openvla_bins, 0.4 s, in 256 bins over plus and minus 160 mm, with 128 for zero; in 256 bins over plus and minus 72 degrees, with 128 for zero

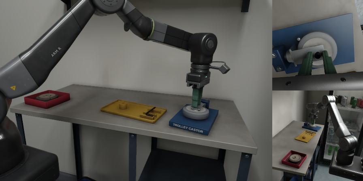R 234 48 744, -2 96 27, -62 20 -76, 22. Base. Camera 324, 2 -96 -27

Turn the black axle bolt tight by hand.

128 128 128 129 52 106 22 128 128 128
